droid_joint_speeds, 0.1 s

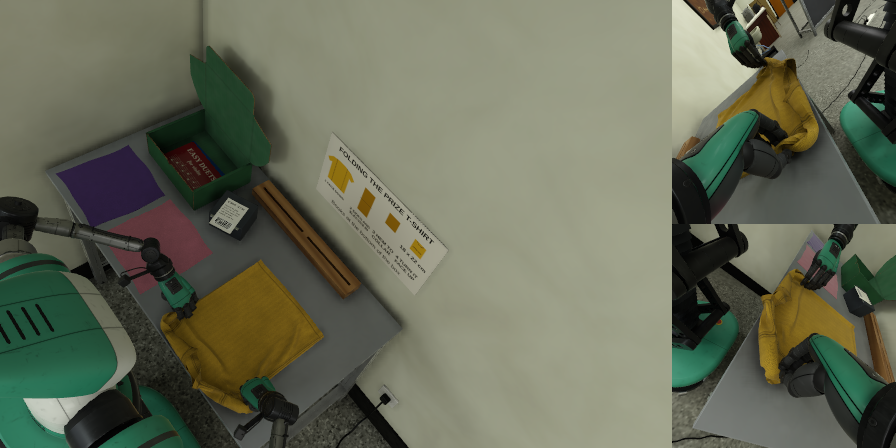R joints 23 63 -46 116 81 -59 -50, 339 -183 45, 0 -9 -100, 8 99 -9, 0, tips 13 50 120, 19 57 126, 3 52 123, -13 50 122, -28 52 109. L joints 22 66 -52 111 95 -46 -65, 331 170 16, 1 -9 -100, -9 99 -9, 2, tips 16 -44 121, 21 -61 125, 4 -61 124, -13 -58 121, -28 -59 109. Torso joints 323. Base. Camera 45 -425 1534, 48 31 -82, 74 -64 19

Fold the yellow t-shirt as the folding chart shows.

[0.01, -0.01, 0.00, 0.00, 0.00, -0.01, 0.01, 1.00, 0.000, 0.000, 0.000, 0.000, 0.000, 0.000, 0.000, 0.000, 0.000, 0.000, 0.000, 0.000, 0.000, 0.000, 0.000, 0.00, 0.02, 0.00, 0.04, -0.01, 0.00, 0.03, 1.00, 0.000, 0.000, 0.000, 0.000, 0.000, 0.000, 0.000, 0.000, 0.000, 0.000, 0.000, 0.000, 0.000, 0.000, 0.000, 0.000, 0.000, 0.000, 0.00]
